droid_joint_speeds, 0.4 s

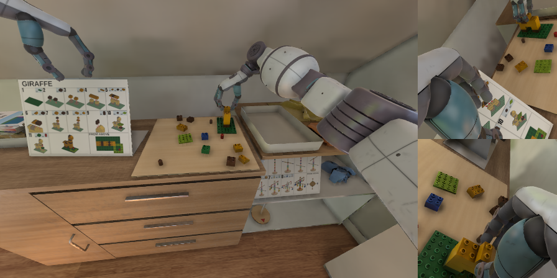R joints 126 8 -72 40 111 -86 -66, 931 61 962, 0 2 -100, -14 99 2, 30, tips 21 33 153, 30 83 154, 6 84 154. L joints 111 79 -33 103 98 -96 1, 618 500 1165, -2 0 -100, -91 42 1, 46, tips 22 -25 153, 29 -91 154, 5 -91 154. Torso joints 284. Base. Camera 262 18 1248, 79 16 -59, 20 -98 0

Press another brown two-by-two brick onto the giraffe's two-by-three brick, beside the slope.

[0.08, -0.01, 0.03, 0.08, -0.06, 0.09, 0.32, 0.60, 0.002, -0.021, -0.001, 0.000, 0.018, -0.001, 0.000, 0.020, 0.003, 0.00, 0.00, 0.00, 0.00, 0.00, 0.00, 0.00, 0.62, 0.000, 0.000, 0.000, 0.000, 0.000, 0.000, 0.000, 0.000, 0.000, 0.000, 0.000, 0.000, 0.000]
